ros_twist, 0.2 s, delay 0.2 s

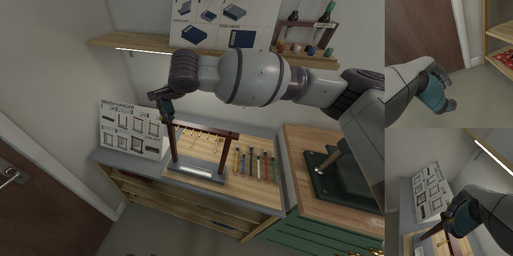R 588 81 1156, 0 -1 -100, 86 52 -1, 15, tips 22 44 152, 30 76 154, 6 81 154. L 216 324 365, 25 1 -97, -25 -97 -7, 40, tips 21 -27 153, 30 -88 154, 6 -88 155. Base. Camera 130 -3 1538, 72 -2 -70, -3 -100 0

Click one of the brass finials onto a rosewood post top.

right_twist: {linear: {x: 0.000, y: 0.000, z: 0.002}, angular: {x: 0.00, y: 0.00, z: 0.00}}
right_gripper: {position: 0.012}
right_thumb: {thumb_x: -0.003, thumb_y: -0.008, thumb_z: 0.000}
right_index: {index_x: 0.000, index_y: 0.000, index_z: 0.000}
right_middle: {middle_x: 0.000, middle_y: 0.000, middle_z: 0.000}
left_twist: {linear: {x: 0.000, y: 0.000, z: 0.000}, angular: {x: 0.00, y: 0.00, z: 0.00}}
left_gripper: {position: 0.040}
left_thumb: {thumb_x: 0.000, thumb_y: 0.000, thumb_z: 0.000}
left_index: {index_x: 0.000, index_y: 0.000, index_z: 0.000}
left_middle: {middle_x: 0.000, middle_y: 0.000, middle_z: 0.000}
cmd_vel: {linear: {x: 0.000, y: 0.000}, angular: {z: 0.00}}
